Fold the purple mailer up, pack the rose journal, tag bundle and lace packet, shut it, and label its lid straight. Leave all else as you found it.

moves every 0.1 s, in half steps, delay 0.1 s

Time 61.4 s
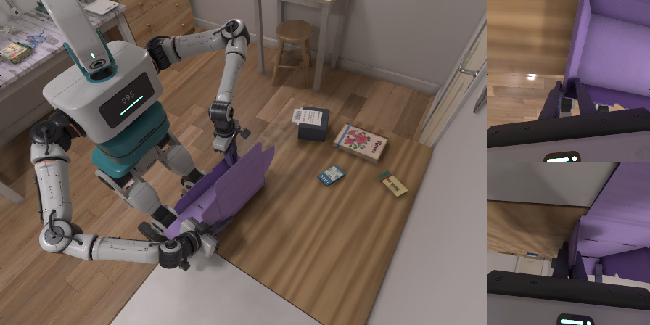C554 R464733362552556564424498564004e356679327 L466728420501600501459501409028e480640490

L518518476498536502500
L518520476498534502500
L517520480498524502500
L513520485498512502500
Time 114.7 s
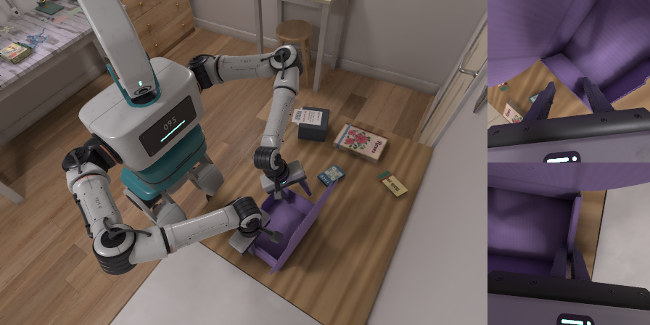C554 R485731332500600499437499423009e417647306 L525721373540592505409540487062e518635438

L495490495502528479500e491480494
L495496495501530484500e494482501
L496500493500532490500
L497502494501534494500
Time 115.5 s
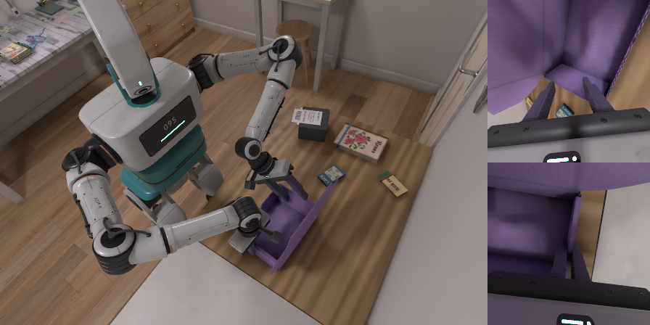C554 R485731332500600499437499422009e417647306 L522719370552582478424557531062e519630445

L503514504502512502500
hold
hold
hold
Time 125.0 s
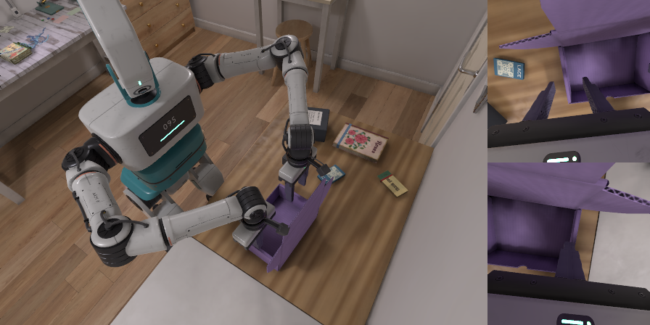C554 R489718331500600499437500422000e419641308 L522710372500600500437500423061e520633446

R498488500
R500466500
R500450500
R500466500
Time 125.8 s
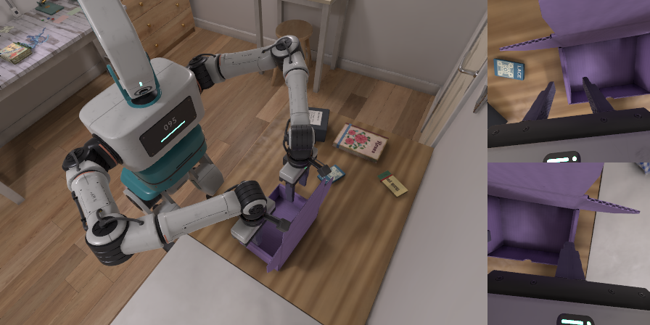C554 R489710331500600500437500422000e418638308 L522710372500600500437500423061e520632446

R449494447500526500500 L557498564491500487515e510490584
R439492437500530500500 L566494577489500486500e509498600
R439496437500530500500 L566496575489500486524e503506599
R441496436500530500500e433492472 L565496573489500486500e497510598
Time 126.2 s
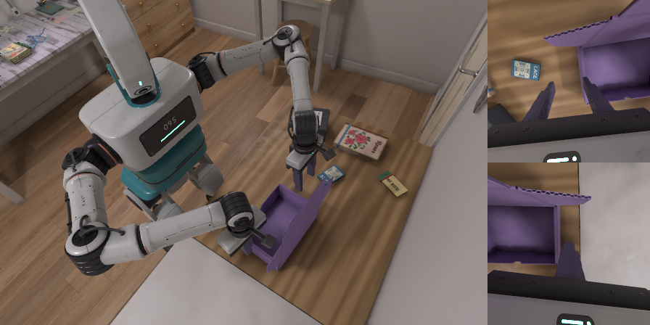C554 R478709320500600500424500435000e403637300 L534709385509599493437500423065e522632466

R446494441500528502500 L565496573489500486518e492514595
R467496466500518502500 L567496572489500486500e487518590
R488500490 L570500566489500486504e485524580
L574506545489500486500e488522555
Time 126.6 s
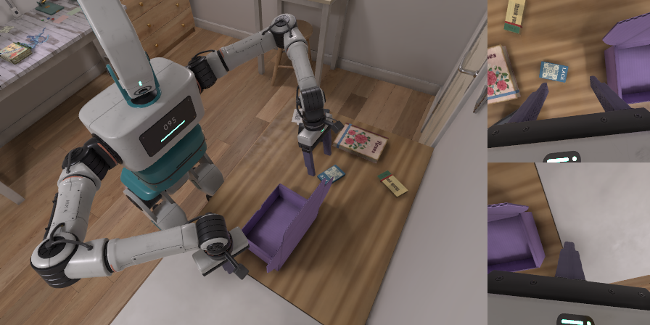C554 R469708311501600501414501448000e395636297 L547709399518597485437500423094e520634482

L574510524491498485500
L576514501491498485500
L580518482489500488500
L586520473489500486500
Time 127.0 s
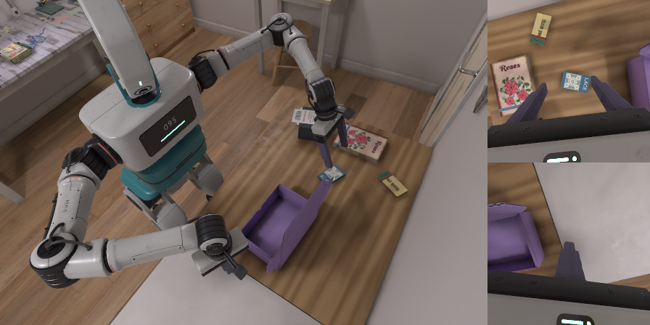C554 R469708311500600500414500448000e395636297 L565711404529593476437500422098e519640489

L592522468489500484500
L593524465489500484500
L593524465489500484500
L593524463487498484500e515518450
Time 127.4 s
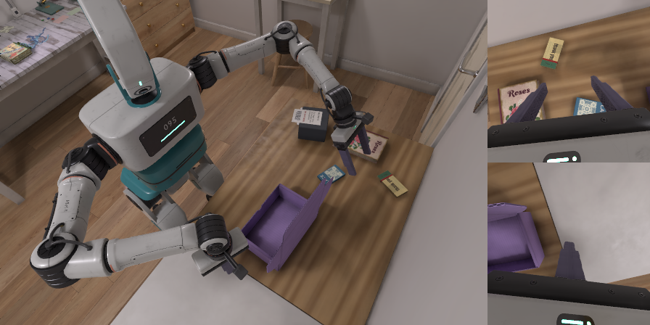C554 R469708311500600500414500448000e395636297 L583716398538588470437500423098e522643483

L595522463487498484500
L595522465487500484500
L587522467489500486500
L553512479492500489500
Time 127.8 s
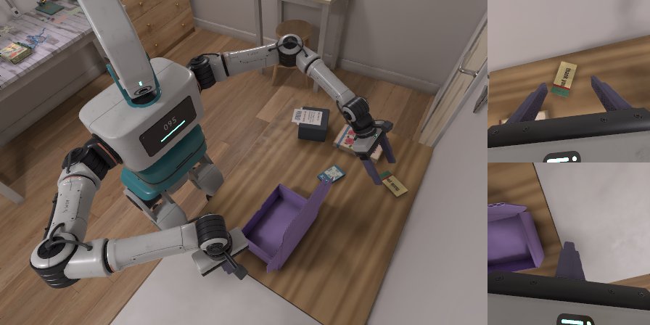C554 R469708311500600500414500448000e395636297 L606722390548579461437500422098e525651468

R500500498 L517502491
hold
L500500498
L500506498
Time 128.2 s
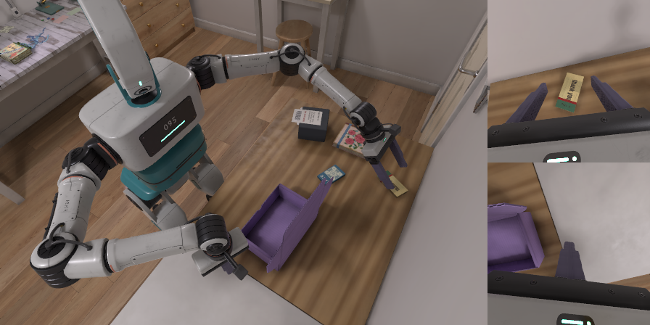C554 R469708311500600500414500448000e395636297 L610723388550576459437500422098e525653467

L502530500
L502552502
L502550500
L502536498500502500500
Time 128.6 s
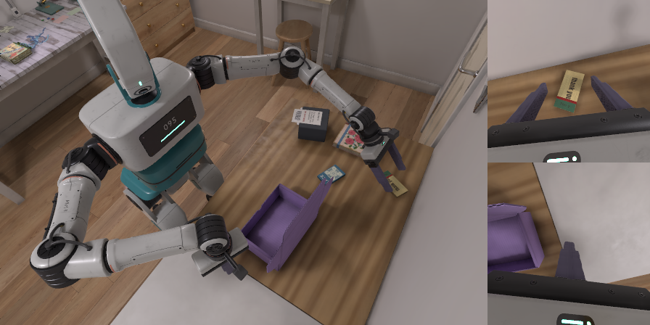C554 R469708311500600500414500448000e395636297 L611729388550576459437500422098e525656466

L500518500
L500506500
hold
L500500500500500500497
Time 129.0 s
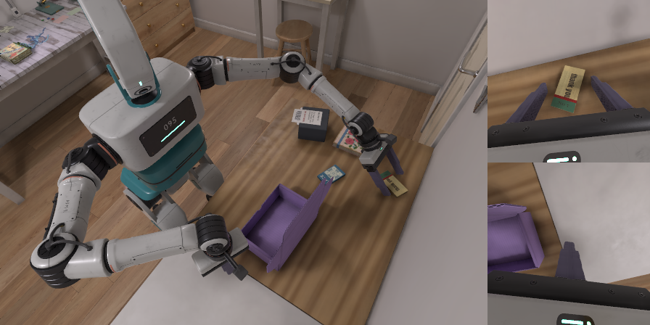C554 R469708311500600500414500448000e395636297 L611734388550576459436500423098e525659465

hold
hold
hold
L500500500500500500497
hold
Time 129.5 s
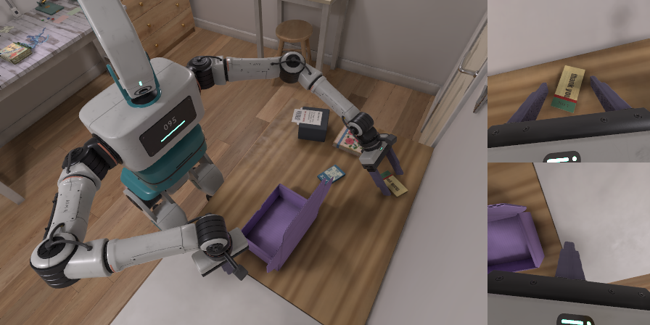C554 R469708311500600500414500448000e395636297 L611734388550576459436500423092e525659465

L500500500500500500497
hold
L500500500500498500497
hold
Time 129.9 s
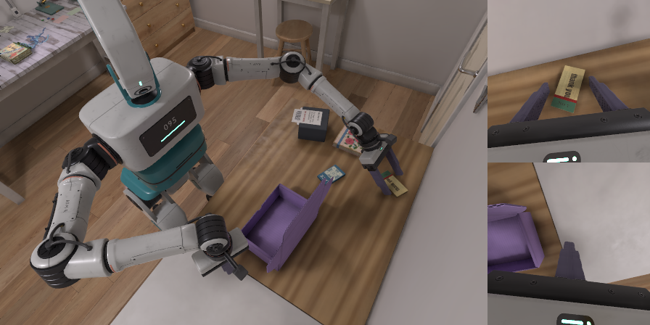C554 R469708311500600500414500448000e395636297 L611734388550576459437500423086e525659465

L500500500500500500497
hold
L500500502500500500497
hold
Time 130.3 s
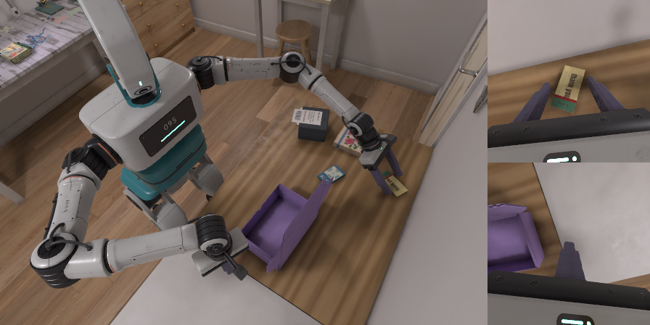C554 R469708311500600500414500448000e395636297 L611734388550576459437500422083e525659465

L500500500500500500497
hold
L500500498500500500497
hold
